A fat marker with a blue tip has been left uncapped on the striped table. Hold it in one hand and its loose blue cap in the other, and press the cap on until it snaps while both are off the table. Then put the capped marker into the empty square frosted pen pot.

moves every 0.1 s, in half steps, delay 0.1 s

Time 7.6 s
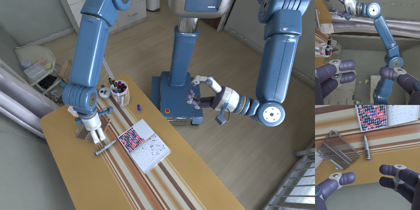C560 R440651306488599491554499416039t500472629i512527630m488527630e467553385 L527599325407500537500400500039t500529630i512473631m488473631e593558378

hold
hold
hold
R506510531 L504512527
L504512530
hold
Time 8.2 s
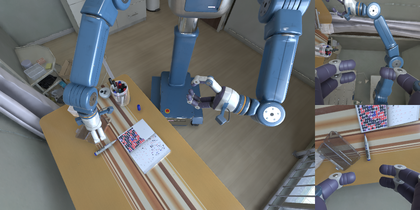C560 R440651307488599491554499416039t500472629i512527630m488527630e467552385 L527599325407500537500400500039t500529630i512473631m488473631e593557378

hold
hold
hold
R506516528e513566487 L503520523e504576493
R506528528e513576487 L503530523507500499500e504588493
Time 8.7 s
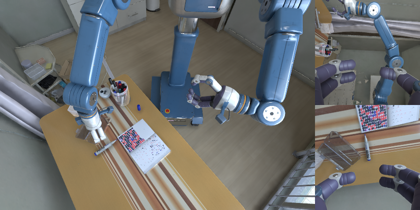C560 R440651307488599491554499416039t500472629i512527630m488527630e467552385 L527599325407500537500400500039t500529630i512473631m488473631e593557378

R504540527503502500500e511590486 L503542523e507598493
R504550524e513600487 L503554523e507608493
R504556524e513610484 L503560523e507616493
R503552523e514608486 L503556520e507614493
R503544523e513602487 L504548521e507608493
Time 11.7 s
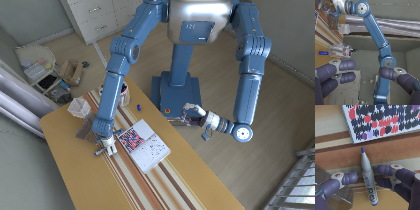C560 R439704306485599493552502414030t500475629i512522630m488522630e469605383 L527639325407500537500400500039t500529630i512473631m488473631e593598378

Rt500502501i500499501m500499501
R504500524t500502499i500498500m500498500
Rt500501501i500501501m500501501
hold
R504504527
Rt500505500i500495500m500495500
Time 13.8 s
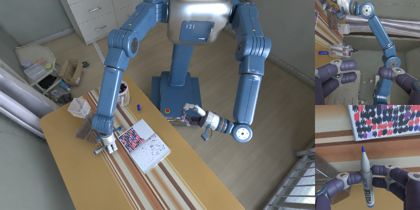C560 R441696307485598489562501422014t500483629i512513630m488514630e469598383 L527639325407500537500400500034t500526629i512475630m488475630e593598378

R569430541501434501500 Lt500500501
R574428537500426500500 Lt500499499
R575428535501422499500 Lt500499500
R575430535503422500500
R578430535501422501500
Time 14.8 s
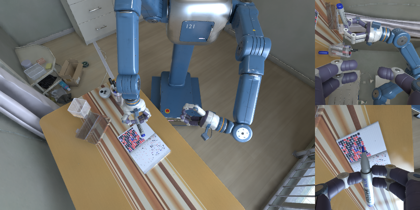C560 R482661324506598484590502544013t500483629i512513630m488514630e480554401 L527639326407500537500400500032t500525630i512476630m488476630e593598378

R581436532501424499500
R579438531503428497500 L501504513503498500500
R576440531503436497500m500494497
R562452525500450497500 L501504516
R545466517500468497500
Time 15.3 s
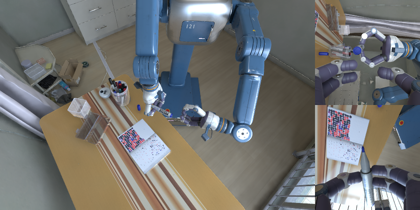C560 R502645332514599491546501589013t500483629i512513630m488514630e494544410 L527640325407500536500400500032t500525630i512476630m488476630e593598378

R524482510500484497500
R510492504
R503498503
R501498504501500499500
R501498504
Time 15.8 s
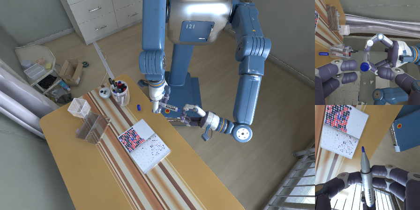C560 R507642333515599493536501593013t500483629i512513630m488514630e499542412 L527640325407500536500400500032t500525630i512476630m488476630e593598378

hold
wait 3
R500496503
hold
hold
L489504523504496501500t500498500i500502501m500502501
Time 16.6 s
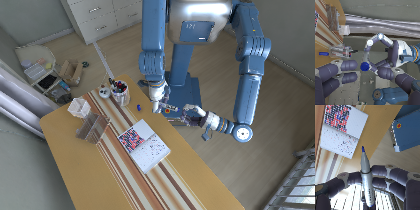C560 R507642333516599494536500593013t500483629i512513630m488514630e499542412 L527640325407500536500400500032t500525630i512476630m488476630e593598378

L473504530503492503500t500499499i500501500m500501500
L451500535500492503500t500497498i500502499m500502499
L436498535t500500499i500501500m500501500
L443496528t500498499i500502499m500502499
L462496521t500501501i500500501m500500501
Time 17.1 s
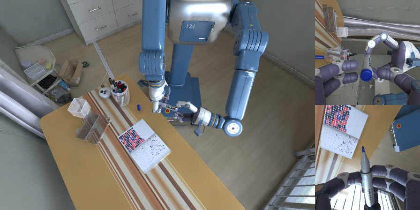C560 R507642333516599494536500593013t500483629i512513630m488514630e499542412 L520640329405498531502400500029t500523628i512477630m488477630e587593380

L483496514t500498500i500502500m500502500
Lt500500501i500500501m500500501
Lt500497499i500503499m500503499
Lt500499500i500501500m500501500
L500496508t500497499i500503499m500503499
Lt500497501i500504500m500504500
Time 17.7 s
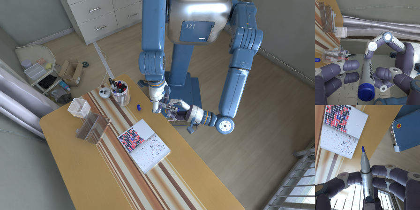C560 R507642333516599494536500593013t500483629i512513630m488514630e499542412 L513640331405498531502400500025t500521628i512480630m488480630e584593381

Lt500497501i500504501m500504501
Lt500497501i500504501m500504501
Lt500497501i500504501m500504501
Lt500497500i500505500m500505500
Lt500496500i500505500m500505500
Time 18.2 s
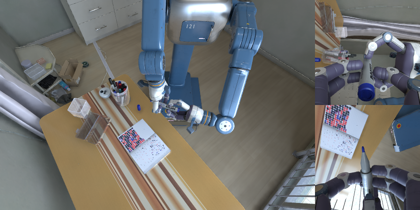C560 R507642333516599494536500593013t500483629i512513630m488514630e499542412 L513640331405498531502400500016t500518629i512484631m488484631e584593381

Lt500496500i500505500m500505500
Lt500501500i500500499m500505500
Lt500500499i500502499m500501499
Lt500497498i500503498m500502498
Lt500494497i500505498m500503498
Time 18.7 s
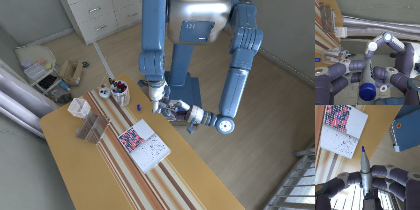C560 R507642333516599494536500593013t500483629i512513630m488514630e499542412 L513640331405498531502400500011t500516630i512487631m488489631e584593381

Li500504498m500503498
Li500505498
Lm500504498
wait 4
Rt500505498i500496499m500493496 L500494508
hold
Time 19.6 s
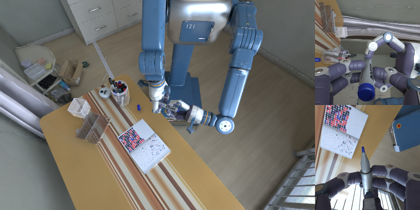C560 R507642333516599494536500593013t500483629i512513630m488514630e499542412 L513640331405498531502400500009t500515629i512487631m488489631e584593381

hold
hold
Rt500503499i500498500m500497499 Lt500493496i500507497m500506497
Rt500500499i500499500m500499500 Lt500491495i500509496m500508496
Rt500498500i500502500m500502500 Li500510495
Rt500496500i500504500m500504500 Lt500491494
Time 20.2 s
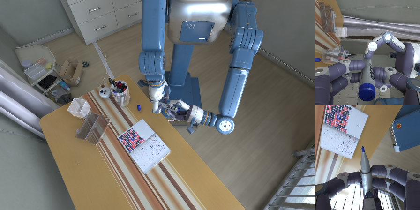C560 R507642333516599494536500593014t500483630i512513630m488514630e499542412 L513640331405498531502400500009t500515629i512487631m488489631e584593381

Rt500495501i500505500m500505500 Lt500491495
Rt500496500m500504500 Lm500508495
Rt500499500i500503500
Ri500502500m500502500
Ri500502500
hold
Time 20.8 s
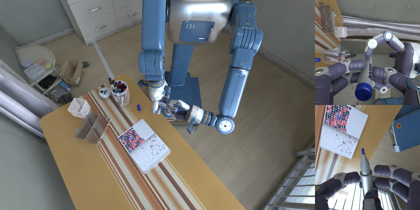C560 R507642333516599494536500593024t500478630i512519631m488520630e499542412 L513640331405498531502400500009t500514629i512487631m488489631e584592381

R497490506500502500500 L503504508500496500500
R492478508500504500500 L507518510500492500500
R482488518500518500500t500496500i500504500m500504500 L513542513500484500500
R469518531503542500500 L521574516501472499500
R465544538506560500500 L525588517500468497500
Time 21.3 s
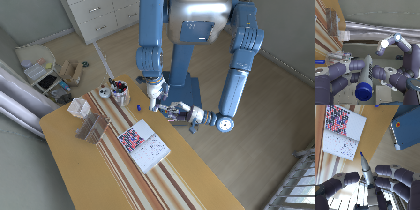C560 R504641335515599492546500589028t500477630i512522631m488522630e497541414 L515647332403498522502400500009t500514629i512487631m488489631e584592381

R466552534506572500500 L524586516500470497500
R470552530506576500500 L517564511499478499500
R472552531507578499500 L510538510499486499500
R473550530508576500500 L504512507
R473552530507578501500
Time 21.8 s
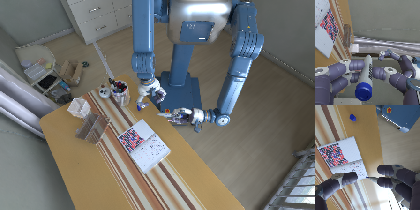C560 R495655343510599490591495541032t500475630i512524631m488524630e490541414 L520665333400500501500400500009t500514629i512487631m488489631e586596380

R473554530507578501500
R473554530506578500500
R470554530507578499500
R470550530506578500500
R469550531507578501500
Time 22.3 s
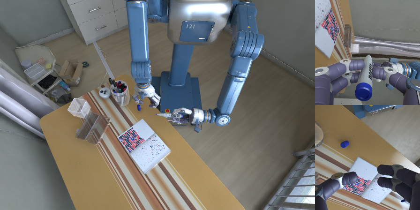C560 R489668350505600491597493478032t500475630i512524631m488524630e484545409 L520665333400500501500400500009t500514629i512487631m488489631e586596380

R468548533507578501500
R465548535508580500500
R460546537507578501500
R459540538507574501500
R462532535506566503500
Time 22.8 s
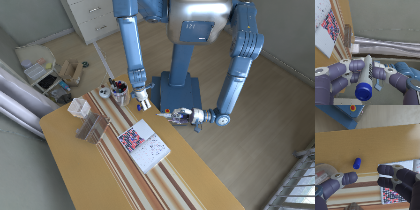C560 R480683358501600497554497416032t500475630i512524631m488524630e474552404 L520665333400500501500400500009t500514629i512487631m488489631e586596380

R470522530504548501500
R480514523501530501500
R489506514501516501500 Lt500492496m500509494
R493500510
hold
